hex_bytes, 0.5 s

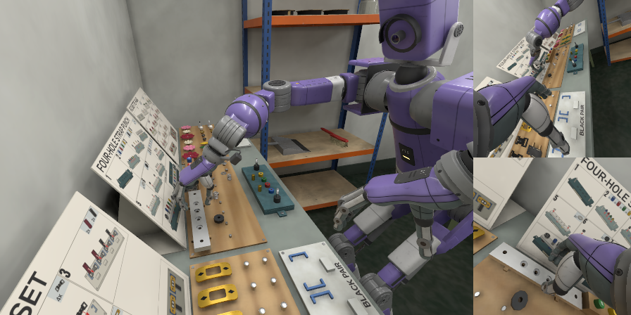R -126 416 550, -1 100 0, -97 -1 -23, 46, tips 15 16 124, 24 77 125, 6 78 125, -10 40 66. L 227 292 295, 0 100 1, 75 1 -66, 96, tips 15 12 123, 21 -106 124, 4 -106 125, -13 -107 122. Base. Camera 478, -1 45 89, 100 3 0

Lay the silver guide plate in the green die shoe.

8077F39B97DA7FA813A128008528008007BB8018007B6800800800800800800800800800800000800800800800800800800800800800800800800800800
